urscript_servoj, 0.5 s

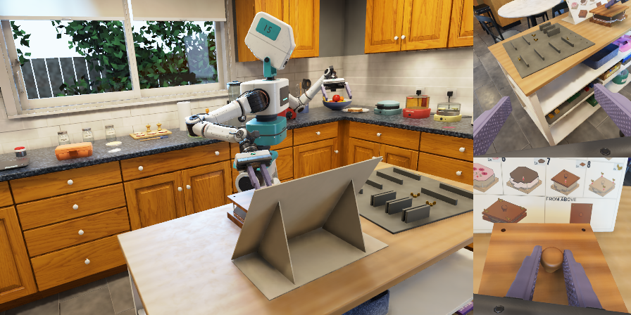R joints 109 139 -112 115 35 -43 -131, 245 -751 111, 50 -65 -57, -79 -61 0, 33. L joints 21 63 18 109 121 -92 140, 405 280 314, 27 -82 -50, -95 -30 -3, 128. Torso joints 394. Base. Camera 547 -1744 535, -36 89 -28, 93 36 -6
servoj([1.8957, 2.4243, -1.9580, 2.0052, 0.6129, -0.7583, -2.2859]) # right
rq_move(189) # right
servoj([0.3664, 1.0974, 0.3113, 1.8967, 2.1054, -1.6058, 2.4482]) # left
rq_move(0) # left
set_torso([0.394])
set_base([0.000, 0.000, 0.0000])

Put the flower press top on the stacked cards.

servoj([1.8583, 2.4241, -1.9634, 1.9972, 0.5969, -0.7172, -2.2585]) # right
rq_move(253) # right
servoj([0.3650, 1.0972, 0.3133, 1.8962, 2.1055, -1.6068, 2.4474]) # left
set_base([0.000, 0.000, 0.0001])
